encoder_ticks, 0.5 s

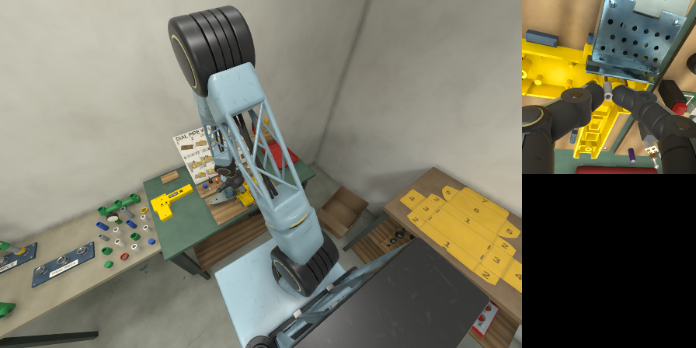R joints -11 32 -7 133 -51 9 40, 563 -13 63, 16 -18 -97, 96 27 11, 6, tips 0 -16 176, 30 107 171, 0 12 178, -30 108 170. Torso joints 538. Base. Camera 6 165 874, 55 -32 -77, -51 -86 0
1922,2417,1964,3566,1466,2154,2505,6,0,-16,176,30,107,171,0,12,178,-30,108,170,538,0,0,2048

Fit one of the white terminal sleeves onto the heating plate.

1910,2431,1949,3564,1463,2137,2514,0,0,-13,174,30,111,168,0,6,176,-30,111,168,538,0,0,2048
